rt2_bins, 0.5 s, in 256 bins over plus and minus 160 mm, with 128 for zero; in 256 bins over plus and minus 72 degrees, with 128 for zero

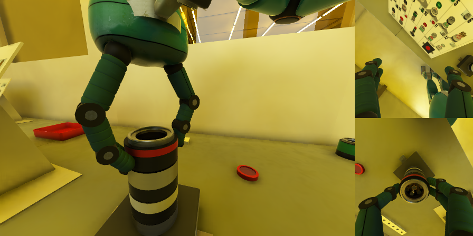R 319 -64 133, -1 -1 -100, -22 98 -1, 52, tips 0 -35 145, 12 33 147, -12 35 147. L 361 329 308, 24 0 -97, 0 -100 0, 126, tips 0 75 145, 12 -74 147, -12 -74 147. Base. Camera 190 -38 192, 89 -39 -22, -40 -91 0

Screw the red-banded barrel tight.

0 127 127 127 129 127 28 181 128 128 128 128 128 128 128 128 128 128 128 128 128 128 128 0 128 128 128 128 128 128 128 128 128 128 128 128
